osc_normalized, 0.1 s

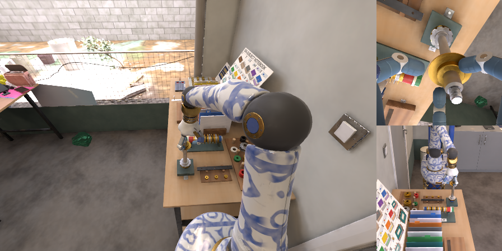R 480 126 199, 0 6 -100, 8 99 6, 44, tips 0 -28 131, 30 18 133, -23 14 131. Base. Camera 22 147 734, 74 -4 -68, -5 -100 0

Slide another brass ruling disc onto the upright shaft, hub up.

[-0.002, 0.003, -0.039, 0.102, -0.012, -0.006, 0.59, 0.000, 0.000, 0.000, -0.013, -0.007, -0.001, 0.000, 0.000, 0.000, 0.000, 0.000, 0.000]
